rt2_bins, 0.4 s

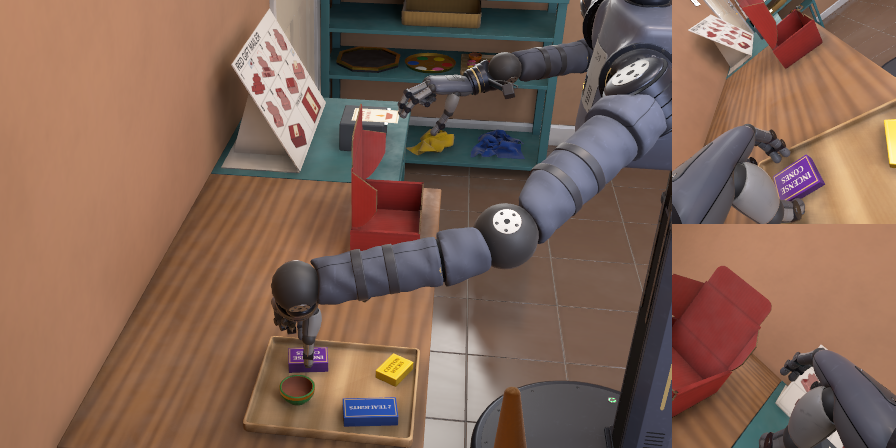R 440 -250 963, 53 21 -82, 76 30 57, 76, tips 15 1 124, 23 92 125, 6 92 125, -10 40 66, -21 39 59. L 575 424 845, -1 -1 -100, -20 98 0, 55, tips 15 -12 124, 24 -82 125, 6 -82 125, -10 -41 66, -21 -39 60. Base. Camera 361 1552 1763, 13 -85 -51, -99 -15 0

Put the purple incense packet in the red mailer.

0 128 128 128 128 128 128 55 128 128 128 128 128 128 128 128 128 128 128 128 128 128 128 128 127 111 128 128 128 110 128 128 128 128 128 128 128 128 128 128 128 128 128 128 128 128 128 128
